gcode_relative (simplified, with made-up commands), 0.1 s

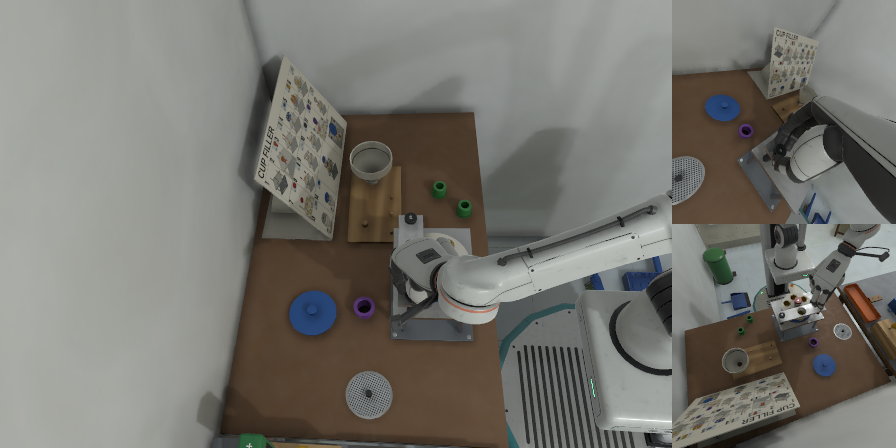R 574 0 214, 0 1 -100, 44 -90 -1, 18, tips 21 47 176, 34 87 178, 8 86 177, -14 61 80, -31 59 72. Base. Camera 596 445 1173, 13 -53 -84, -99 -8 -10

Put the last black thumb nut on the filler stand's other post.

G91 G1 X0.0 Y0.0 Z0.0 A0.0 B0.0 C0.0 S22.6
M100 (thumb) -0.1 -1.8 0.2
M100 (index) -0.2 0.9 0.0
M100 (middle) 0.0 1.8 0.1
